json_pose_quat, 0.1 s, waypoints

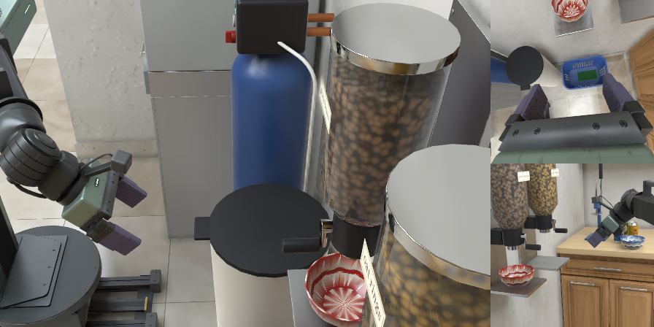R 519 -684 1175, 69 0 -72, 0 -100 0, 94. Base. Camera 672 -1332 1836, 3 76 -65, 100 -4 0
{"arm": {"position": [0.519, -0.684, 1.175], "rotation": [0.000, 0.928, 0.001, 0.373], "gripper": 0.094}, "base": [0.000, 0.000, 0.000]}

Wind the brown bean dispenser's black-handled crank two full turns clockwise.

{"arm": {"position": [0.519, -0.684, 1.149], "rotation": [0.000, 0.924, -0.001, 0.381]}}
